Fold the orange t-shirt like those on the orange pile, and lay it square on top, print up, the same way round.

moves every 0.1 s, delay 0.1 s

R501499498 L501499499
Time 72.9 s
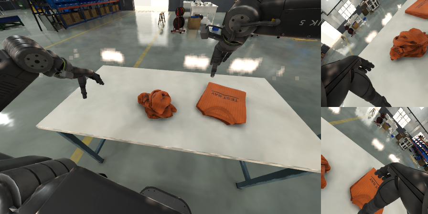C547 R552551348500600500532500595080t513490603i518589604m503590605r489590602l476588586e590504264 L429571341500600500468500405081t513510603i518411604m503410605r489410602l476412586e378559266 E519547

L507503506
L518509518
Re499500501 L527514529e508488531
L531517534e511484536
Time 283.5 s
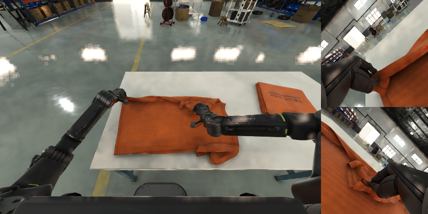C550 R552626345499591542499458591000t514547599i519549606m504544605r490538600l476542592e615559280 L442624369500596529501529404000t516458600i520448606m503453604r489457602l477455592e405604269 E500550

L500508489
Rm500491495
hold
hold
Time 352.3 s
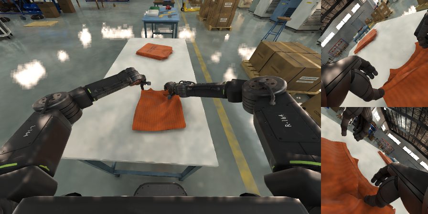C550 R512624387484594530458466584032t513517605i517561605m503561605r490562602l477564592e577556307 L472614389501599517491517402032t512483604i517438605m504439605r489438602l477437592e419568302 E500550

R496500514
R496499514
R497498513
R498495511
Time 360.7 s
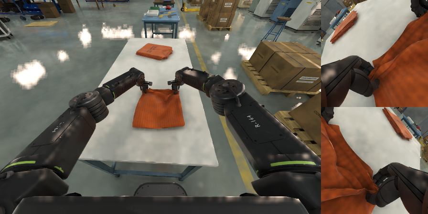C550 R525631394502599486482514597019t513525603i518556605m503559604r489556602l477558592e555561310 L473630392498599487485487402005t514463600i518445605m503445604r489447603l477445592e440571307 E500550

R501500495t503525486i499486495m501491497r500497500l500497500 L499501496t500498500r500503500
Rt503524487i499484495m500492498r500496499l500497500 L499501496t501492497i499512497m500504499l500502500
R500500496i500483494m500492498r500496499l500497500 L499501495t501488495i500514495m500505498
R501500495t503524486i500482493m500492497r500495499l500497500 Lt502480490i500519493m500508497
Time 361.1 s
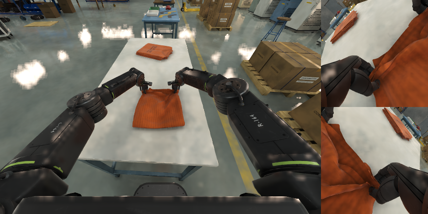C550 R526630393502599486482514597005t514536600i517554604m504554604r489555603l477555592e557560310 L473630391498599487485487402005t514463601i517445605m503447604r489450603l477448592e438571307 E500550

Rt504525485i500481493m500491497r500495500l500497500 L499501495t503478488i499521492m501509497r500501499l500501500
R501500495 Lt503477486i498522491r500502499
Ri499480493m500491497 L500502495t503476485m501510496l500502500
R500501495t503526484i498480492m501490496r501496499l500498500 L499502496i501524491r500502500
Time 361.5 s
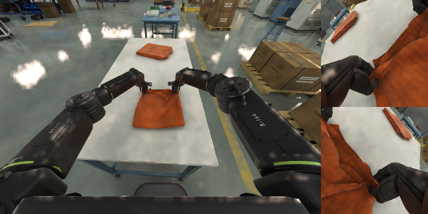C550 R526630392502599487482514597004t515536601i519553605m503553604r489552603l477551592e559559310 L473630390498599487485487402002t514461600i515445606m504448605r489451602l477449592e437571307 E500550

R500501495t503527484r501496499 L499501495t504477486i504524491
Ri498479492 Li501525490m500510496r500502500l500501500
R501501496m500490496r500496499l500499500 Lm500511496l500502500
Lt503477486
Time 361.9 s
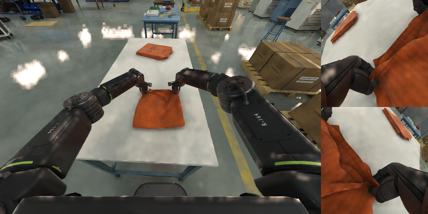C550 R526630391502599487482514597004t515536601i519553605m504552605r490551603l477549592e560558310 L473630390498599487485487402001t515460600i516445606m503448605r489453602l477451592e435571306 E500550

Rt502528483m500489496r500496499l500499500
Ri496479491 Lt503476485r500501500
Rr500496499l500499500
Rt502529482 Li501526489
R500501498i496478491m501489495l500499500
hold
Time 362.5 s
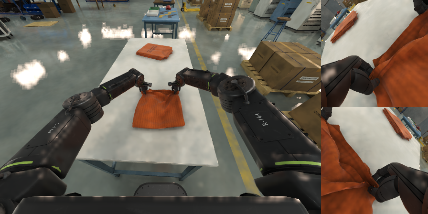C550 R526630391502599487482514597003t516536602i521553605m503551605r489550603l477548592e560558310 L473630390498599487485487402001t514460600i516445606m503449605r489454602l476453592e435571306 E500550

Rr501496499 Lm501511495
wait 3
Ri504477490
R501499497 L500500497
R501495496501500500500 L500496496501500500500
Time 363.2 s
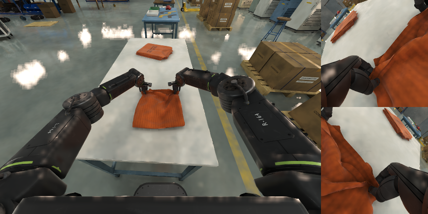C550 R526630391502599487482514597002t515537602i513553605m504551605r489548603l477547592e560558310 L473630390498599487485487402001t515460600i517445606m503449605r489454602l476453592e435571306 E500550

R500491494502500500500m500489495 L500492494
R500488493503500500500 L499488493502500500500
R500486492l500499500e512492499 L500486492502500500500e488493499
R500485492502500500500t502529482 L499485492503500500500e488493500
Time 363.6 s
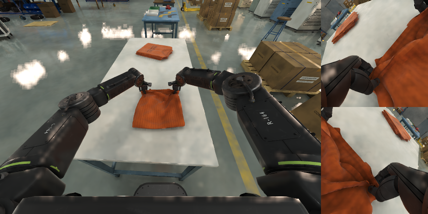C550 R526628390502599489482512598002t516537602i515553606m504550605r489547603l477547592e564555310 L473628388498599488485488402001t515460600i517445606m503449605r489454602l476453592e432571305 E500550

R500483492503500501500 L500484492503500499500e487492499
R500481490505500501500 L500481491504500499500
R500479488505500501500r500498500 L499479489505499499500
R499476487506500501500 L500476488506500499500
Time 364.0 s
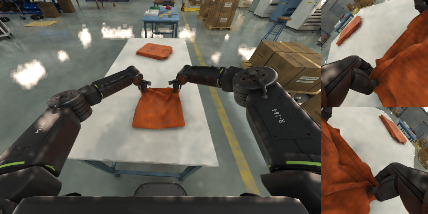C550 R526622388502600493482507598002t516537602i515553606m504550605r489547603l477546592e569549309 L473622386499600492485492401001t515460600i517445606m503449605r489454602l476453592e426567304 E500550

R500475487506500501500 L500475488506500499500
R500475487506500501500r500498499 L500475488506500499500
R500475487506500502500 L499475487506500499500
R500474487506500502500e512482494 L499475487506500499500
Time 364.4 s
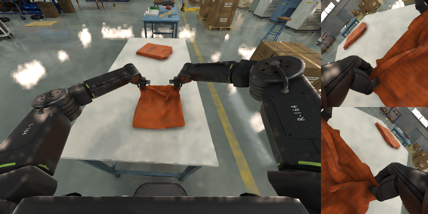C550 R526614384501600500482500598002t516538602i515554606m503550605r489546603l477546592e575541307 L473614383499600500485500401001t515460600i517445606m503449605r489454602l476453592e419565303 E500550

R499474486506500501500e512481492 L500475486506500499500
R499475485506500501500e511484493 L500475486506500499500
R500476485506500501500e513485491 L500475485506500499500r500501500
R500476484506500501500 L499475485506500499500
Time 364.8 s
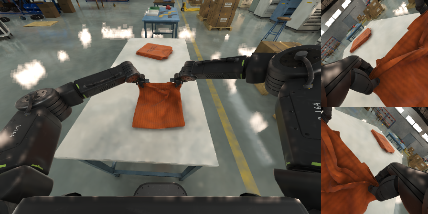C550 R526605380499600508482492598002t516538602i515554606m503550605r489546603l477546592e581534304 L473605378501600508485508401001t515460600i517445606m503449605r489454602l476453592e413563300 E500550

R500475484506500501500 L499475484507500499500
R500475484507500501500 L499475484507500498500
R500475484507500502500 L500474484507500498500
R500474484507500502500i501475489 L500474484506500499500
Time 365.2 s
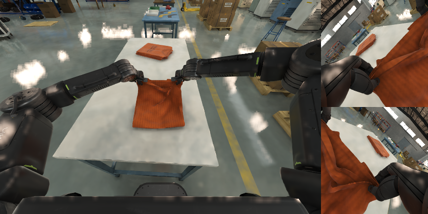C550 R525596375498599516482483597001t516538602i515554606m503551605r489546603l477546592e586530300 L472597373502599517486517402000t515460600i517444606m503449605r489455602l476453592e407560297 E500550

R499474484507500502500 L500474484507500499500
R500473484507500501500e510489490 L500474484507500499500e489491493
R499473484507500501500m500489495e510489490 L499473484508500499500e489490493
R499472484508500501500e510489489 L499472484508500499500l500501500
